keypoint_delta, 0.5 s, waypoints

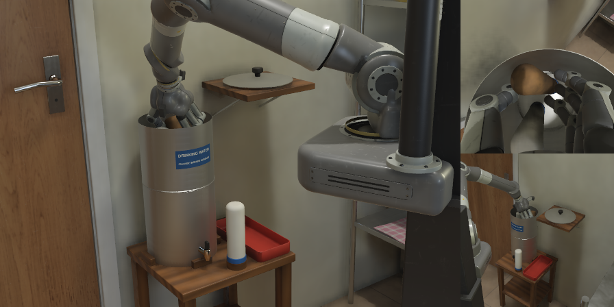R -164 517 1716, 3 88 47, 95 13 -30, 61, tips 0 -40 178, 30 40 178, 0 44 178, -30 27 178. Base. Camera 1356, -1 32 95, 100 3 0

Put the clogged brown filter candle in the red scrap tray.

R499501502511501501501499499t500501499i500500500m500500500r500499500 B500500500
